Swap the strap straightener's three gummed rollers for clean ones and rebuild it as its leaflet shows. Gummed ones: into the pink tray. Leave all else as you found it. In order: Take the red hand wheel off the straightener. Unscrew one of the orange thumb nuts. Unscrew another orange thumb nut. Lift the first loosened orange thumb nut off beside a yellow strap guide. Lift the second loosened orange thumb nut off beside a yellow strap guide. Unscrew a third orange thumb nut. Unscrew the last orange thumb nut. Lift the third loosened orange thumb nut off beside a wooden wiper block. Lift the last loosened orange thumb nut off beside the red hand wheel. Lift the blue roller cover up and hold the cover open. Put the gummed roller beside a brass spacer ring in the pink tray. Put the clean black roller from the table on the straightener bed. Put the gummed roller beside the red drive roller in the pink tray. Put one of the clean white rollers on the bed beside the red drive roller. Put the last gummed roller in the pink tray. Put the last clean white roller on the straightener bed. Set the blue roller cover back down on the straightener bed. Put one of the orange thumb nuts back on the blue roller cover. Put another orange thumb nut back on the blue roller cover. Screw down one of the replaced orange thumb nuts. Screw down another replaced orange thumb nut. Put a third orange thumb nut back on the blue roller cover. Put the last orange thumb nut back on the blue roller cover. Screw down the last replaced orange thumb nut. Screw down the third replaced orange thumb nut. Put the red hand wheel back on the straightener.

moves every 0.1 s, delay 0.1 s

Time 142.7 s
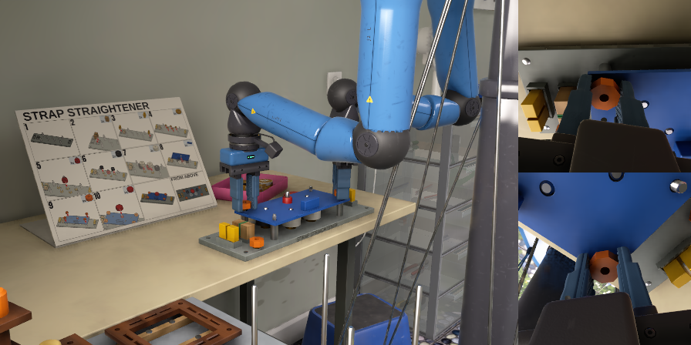C513 R546587562500600500502500600027e621537589 L491587537500600500589500546027e550540485

R499500501500557500500 L500500501500556500500
R499500501500556500500 L501500501500556500500
R499500501500556500500 L501500501500556500500
R499500501500556500500 L501500501500556500500
R499500501500556500500 L501500501500556500500
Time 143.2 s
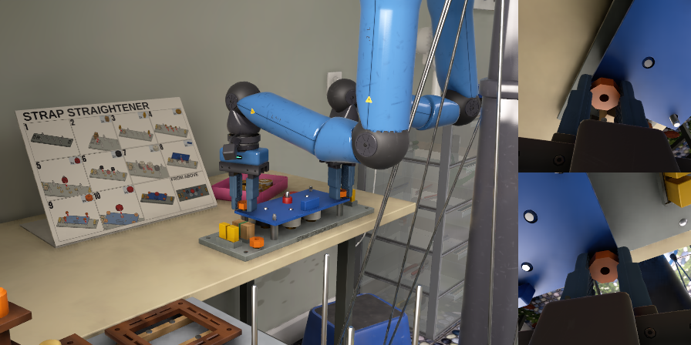C513 R546587561500600500589500546027e621537589 L491587537500600500583500444027e550540485

R499500502500556500500 L501500501500557500500
R500500502500556500500 L501500501500557500500
R500500502501557500500 L502500500500556500500
R500500502501557500500 L502500500500556500500
R500500502501555500500 L502500500500555500500
